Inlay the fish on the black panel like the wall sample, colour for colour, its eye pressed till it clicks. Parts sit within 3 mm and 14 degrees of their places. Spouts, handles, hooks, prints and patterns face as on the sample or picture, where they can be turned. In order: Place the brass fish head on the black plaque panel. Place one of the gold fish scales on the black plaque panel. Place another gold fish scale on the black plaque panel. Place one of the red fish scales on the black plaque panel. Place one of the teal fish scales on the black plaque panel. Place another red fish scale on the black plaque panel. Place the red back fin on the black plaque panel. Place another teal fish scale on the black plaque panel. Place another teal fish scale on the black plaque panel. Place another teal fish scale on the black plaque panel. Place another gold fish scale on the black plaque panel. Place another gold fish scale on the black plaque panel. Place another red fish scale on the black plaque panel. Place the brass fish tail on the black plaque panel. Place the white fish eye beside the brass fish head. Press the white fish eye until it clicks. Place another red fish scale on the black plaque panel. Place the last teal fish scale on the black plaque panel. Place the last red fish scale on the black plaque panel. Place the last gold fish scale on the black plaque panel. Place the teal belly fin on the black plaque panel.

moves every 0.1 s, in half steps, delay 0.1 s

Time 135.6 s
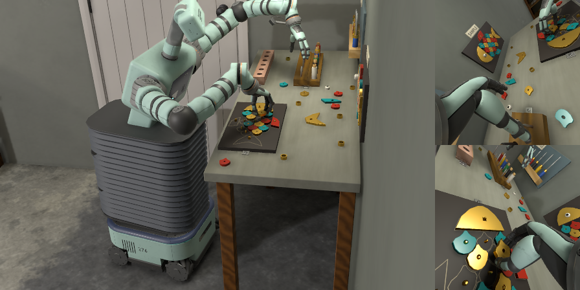C529 R528707684500600500587501549028t512519604i517559605m503561605e461677617 L573683764500600500454500589080t513510603i518411604m503410605e515655838

R497510501500502500500
R497508501
R498504499
R498502499
R497500501t501506499i500497499m500497499
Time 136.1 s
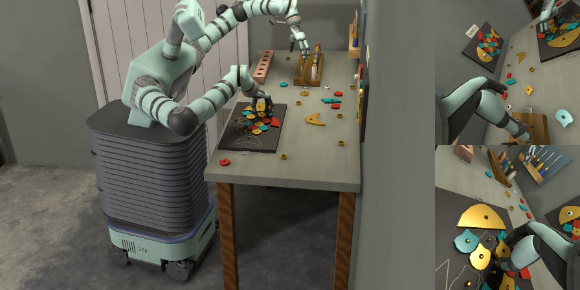C529 R528709684499600500588501548028t512519604i517559605m503561605e461679617 L573683764500600500454500589080t513510603i518411604m503410605e515655838

Rt500502500i500499500m500499500
Rt500499500i500501500m500501500
Rt500499500i500501500m500501500
R496498499t500498500i500502500m500502500
Rt500498500i500502500m500502500
